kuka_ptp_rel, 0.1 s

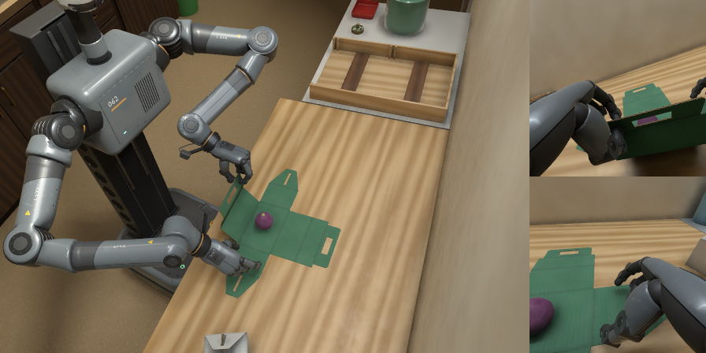R joints 25 66 -37 104 -127 40 -108, 572 -163 788, 12 55 -83, 96 -29 -6, 45, tips 16 4 122, 27 88 122, 6 44 75, -13 40 67. L joints 72 48 -95 136 15 -98 137, 471 1 876, 34 -20 -92, -89 -37 -25, 0, tips 17 -33 107, 24 -46 107, 6 -45 63, -14 -43 56. Torso joints 566. Base. Camera 1004 -581 1859, -39 50 -78, 85 52 -9

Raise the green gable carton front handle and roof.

R: PTP_REL {A1 0.03, A2 -0.04, A3 -0.03, A4 -0.05, A5 0.01, A6 0.01, A7 -0.02}
L: PTP_REL {A1 -0.02, A2 0.02, A3 0.01, A4 -0.03, A5 0.00, A6 0.05, A7 -0.02}
